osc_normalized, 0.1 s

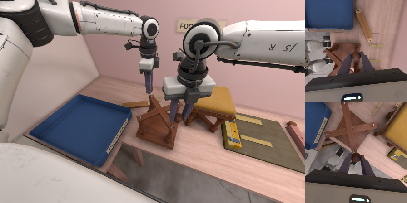R 389 12 996, 0 0 -100, 43 -90 0, 36. L 534 182 981, -1 0 -100, 99 17 -1, 36. Base. Camera 146 27 1312, 66 23 -72, 33 -94 0

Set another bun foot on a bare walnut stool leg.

[0.009, 0.037, -0.014, 0.000, 0.002, 0.156, 0.60, 0.000, 0.000, 0.000, 0.000, 0.000, 0.000, 0.59, 0.000, 0.000, 0.000]
